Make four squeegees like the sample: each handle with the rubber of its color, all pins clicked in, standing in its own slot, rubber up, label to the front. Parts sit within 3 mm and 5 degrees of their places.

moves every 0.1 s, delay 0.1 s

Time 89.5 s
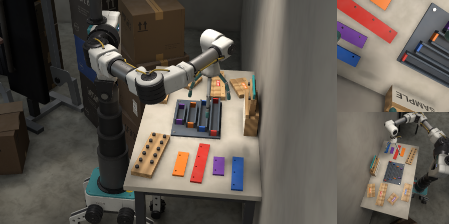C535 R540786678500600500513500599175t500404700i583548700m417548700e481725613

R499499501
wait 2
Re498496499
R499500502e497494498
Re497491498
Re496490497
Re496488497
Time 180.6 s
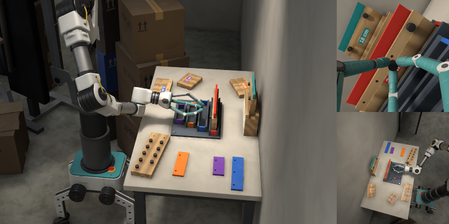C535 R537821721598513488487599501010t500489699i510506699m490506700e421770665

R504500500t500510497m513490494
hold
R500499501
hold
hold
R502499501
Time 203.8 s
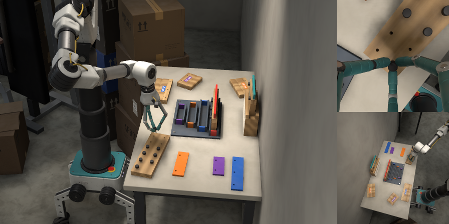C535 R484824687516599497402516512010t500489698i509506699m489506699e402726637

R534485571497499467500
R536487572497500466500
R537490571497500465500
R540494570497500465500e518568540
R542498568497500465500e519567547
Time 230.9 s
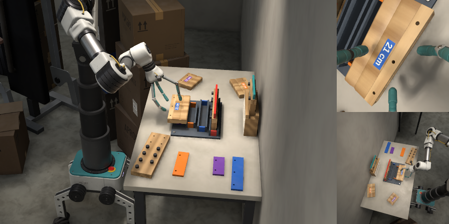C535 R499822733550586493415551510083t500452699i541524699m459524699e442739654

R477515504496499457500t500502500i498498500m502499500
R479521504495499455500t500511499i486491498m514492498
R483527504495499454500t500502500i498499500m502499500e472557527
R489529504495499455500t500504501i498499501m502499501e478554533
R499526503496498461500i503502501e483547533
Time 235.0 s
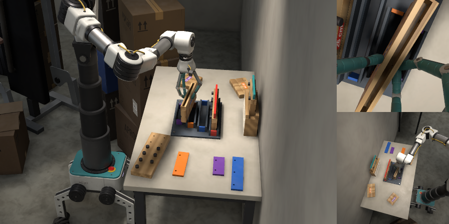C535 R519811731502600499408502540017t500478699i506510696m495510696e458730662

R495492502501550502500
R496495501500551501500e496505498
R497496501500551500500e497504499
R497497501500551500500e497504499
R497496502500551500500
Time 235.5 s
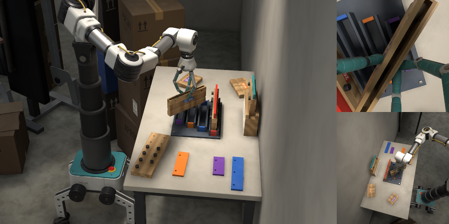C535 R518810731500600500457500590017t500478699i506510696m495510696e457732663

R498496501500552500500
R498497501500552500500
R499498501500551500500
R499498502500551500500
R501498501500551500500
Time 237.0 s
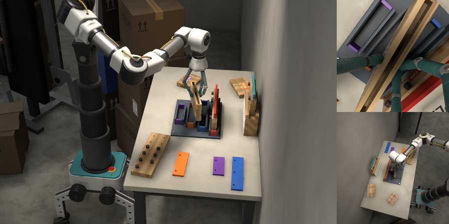C535 R533810730499600498600501503017t500478699i506510696m495510696e462741671

R525501500496513500500
R515500500
hold
hold
hold
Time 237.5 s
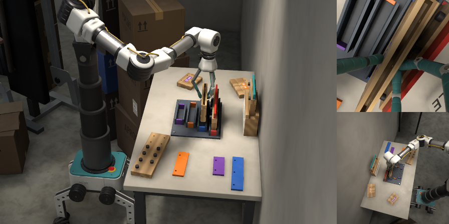C535 R541811729498600494599501489017t500478699i506510696m495510696e468741679

Rm508486495
R499498501500500500500
R499499501500501500500
R498502502500502500500
R498506503499502500500
R498509502
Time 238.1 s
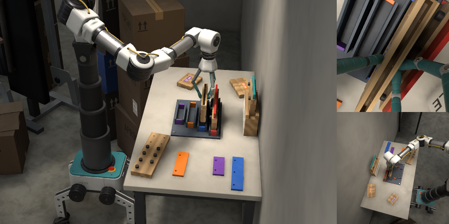C535 R541812729498600494599501487017t500478699i506510696m495510696e468741679

R498510502
R499509504e500502502
R499508505e500500501
R499508503502500499500
R499509501503500499500
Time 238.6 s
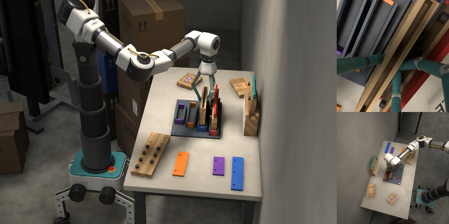C535 R541816730498600494599501487017t500478699i506510696m495510696e468743680

R498511497504500499500
R499511496504500500500
R499512496503500500500
R499510498502500500500
R498506500
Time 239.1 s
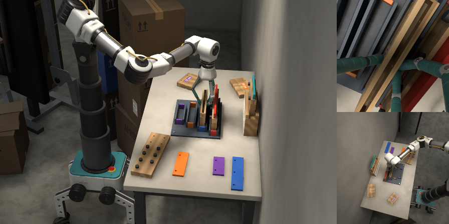C535 R541822729498600499599501487017t500478699i506510696m495510696e466745679

hold
R499499501
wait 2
Rt500512497i495493497m504492497
Rt500502500i499499500m501499500
R499497501t500499500i501500500m499500500
R499496501t500499500i501501500m499501500
R498494501t500499500i502501500m498501500
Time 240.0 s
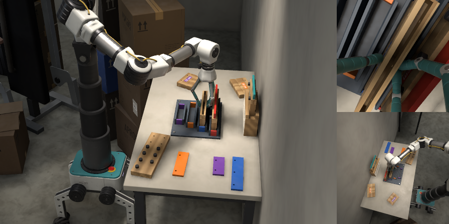C535 R541823728499600499599501487020t500475699i507511697m494511697e465745679

R497490502t500498500i503501500m497501500
R492482502t500492500i513504501m487504501
R488474501t500487500i519506502m480506502
R484468495t500483500i522508502m477508502
R483467486t500483500i520508502m478508502
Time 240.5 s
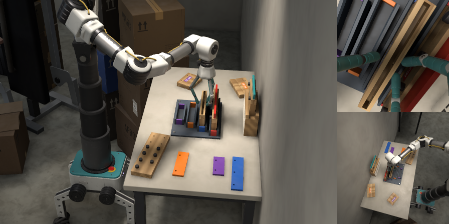C535 R539817729499600499599501487047t500465699i522516698m478517698e464743675

R487472471501500500500t500490500i514506501
R492479455t500497500
R499487440t500502500
R504493430500501500500m499500500e478485471
R507497425e479485474
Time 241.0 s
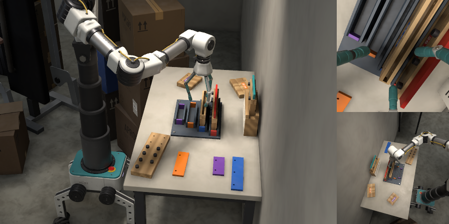C535 R535808716499600500599501487080t500453699i539523699m461523700e458739666

R507498423e480487477
R507499423500500499500e483488480
R507501424
R507508426
R507517430
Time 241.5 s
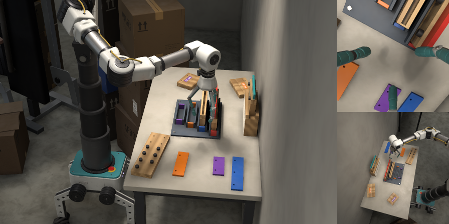C535 R538808681500600501599500486079t500454699i540523699m460523700e449733656

R507529435
R506538441
R505542451
R503540460
R501532472
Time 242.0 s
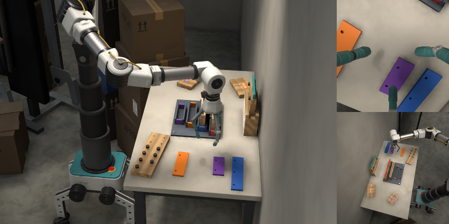C535 R541820658499600501599501486079t500454699i540523699m460523700e449736657

R500522483
R499511492
hold
hold
hold
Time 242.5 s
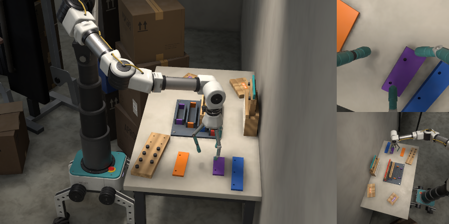C535 R542829650500600501599500486079t500454699i540523699m460523700e451739660

hold
B503498500
B514493500
B528487500
R502502499 B539481500
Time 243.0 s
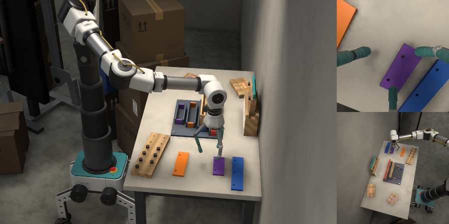C535 R545829648500600500599500486079t500454699i540523699m460523700e453739658

B546478500
B548477500
B545479500
B537483500
B525489500
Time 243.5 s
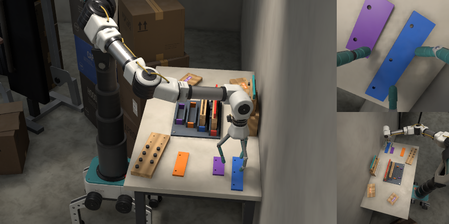C535 R570830630500600501599500486079t500454699i540523699m460523700e479739642

B511496501
hold
hold
hold
hold
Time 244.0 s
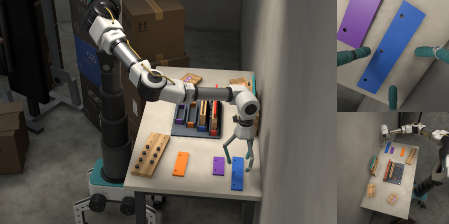C535 R572829631500600500599500486079t500454699i540523699m460523700e482739641

hold
hold
hold
hold
hold
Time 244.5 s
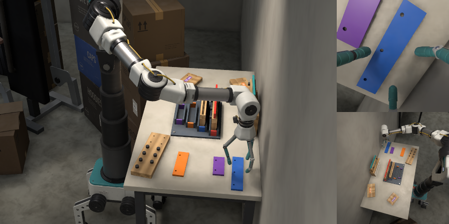C535 R572830630500600500599500486079t500454699i540523699m460523700e482739640

hold
R498503501
R498508501
R497517501
R497522502
R498524502
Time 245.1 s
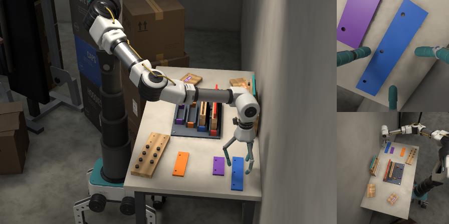C535 R572832630500600500599500486079t500454699i540523699m460523700e482740641

R498522501
R498516501
R498510501
R498504501
hold
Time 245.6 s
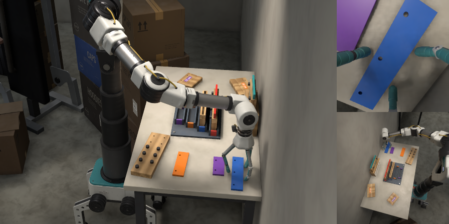C535 R572841630500600500599500486079t500454699i540523699m460523700e483744644

hold
Rt500503500i498498500m502498500
Rt500508500i493495500m507496500
Rt500512500i490494500m510494500
Rt500512500i490494500m510494500
Rt500499500i490494500m510494500
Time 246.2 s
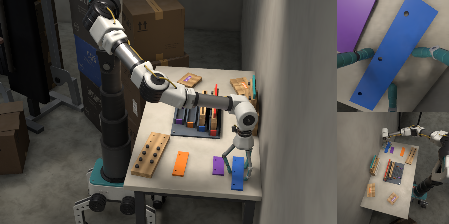C535 R572841630500600500599500486066t500461700i534520700m465520699e483744644

Rt500502500i498498500m502499500
Rt500508498i493495498m508495498
Rt500516497i489493497m511493497
R499499502t500518496i485489496m515490496
R499497502m513489496
R499493502t500517497i486487496m513487496
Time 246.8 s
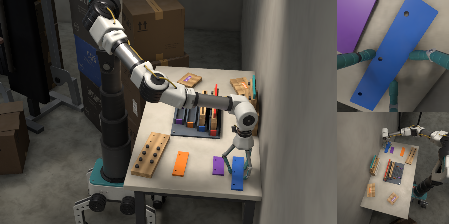C535 R572842630500600500599500486058t500463699i529519699m471519699e483744644

R499485501t500516497i487487496
R499476501
R499470501i488486496m511487497
R499468501
R499471502
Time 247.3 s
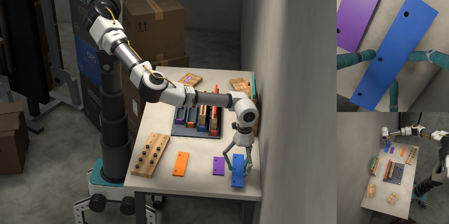C535 R572836630500600500599500486056t500463699i528518699m472518699e482742642

R498476502i489486496m511486497
R498485502
R499491501
Ri490486497m510486497
R499497501
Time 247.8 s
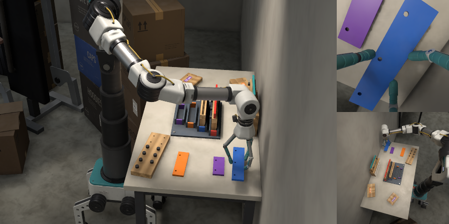C535 R572828630500600500599500486056t500462699i528518699m472517699e480739640

hold
hold
hold
Ri491486497m509487497 B499500500
B492503500
B480509500
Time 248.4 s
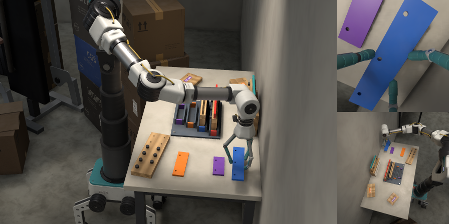C535 R571828630500600500599500486057t500462699i528517699m472517699e479739640

Ri492486497m508486497 B466516500
B456520500
B451522500
B452522500
B457519499
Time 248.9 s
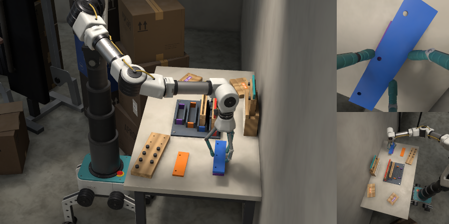C535 R549827645500600500599500486057t500461699i529517699m471517699e458739654

B466514499
B479508500
hold
hold
hold
